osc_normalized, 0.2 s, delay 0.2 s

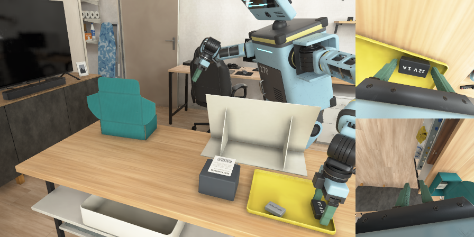R 495 -109 1032, 45 -3 -89, 6 100 0, 26. L 275 741 820, 8 -5 -100, 41 91 -1, 89. Base. Camera 792 1272 1350, -13 -92 -37, -99 14 1

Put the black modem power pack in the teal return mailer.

[0.000, 0.000, 0.000, 0.000, 0.000, 0.000, 0.54, 0.000, 0.000, 0.016, 0.000, 0.000, 0.000, -0.01, 0.000, 0.000, 0.000]
